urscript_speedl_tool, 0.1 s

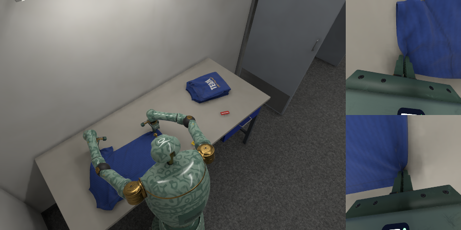R -191 1527 1083, 1 100 0, -62 0 79, 3. L -618 1528 902, 0 100 -1, 3 -1 -100, 4. Base. Camera 2342, -2 77 63, 100 3 0

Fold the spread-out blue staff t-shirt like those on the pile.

speedl(in_tool([0.001, -0.015, -0.001, 0.00, 0.00, 0.00]), a=5) # right
rq_move(243) # right
speedl(in_tool([-0.005, 0.006, 0.000, 0.00, 0.00, 0.00]), a=5) # left
rq_move(242) # left
set_base([0.000, 0.000, 0.00])
